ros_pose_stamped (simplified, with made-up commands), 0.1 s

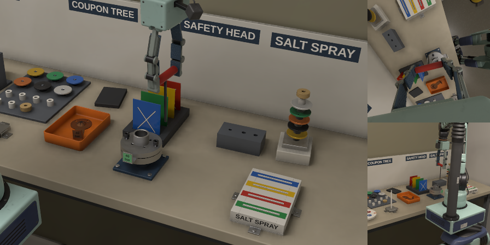R 418 -222 239, 2 0 -100, -99 15 -2, 78. Base. Camera -578 -643 775, 80 30 -52, 37 -93 3
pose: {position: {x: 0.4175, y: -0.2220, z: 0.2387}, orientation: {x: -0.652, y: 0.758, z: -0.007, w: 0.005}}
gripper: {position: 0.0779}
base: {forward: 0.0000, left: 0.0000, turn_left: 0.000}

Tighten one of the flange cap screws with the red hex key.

pose: {position: {x: 0.4026, y: -0.2119, z: 0.2387}, orientation: {x: -0.700, y: 0.714, z: -0.003, w: 0.001}}
gripper: {position: 0.0683}
base: {forward: 0.0000, left: -0.0001, turn_left: 0.000}
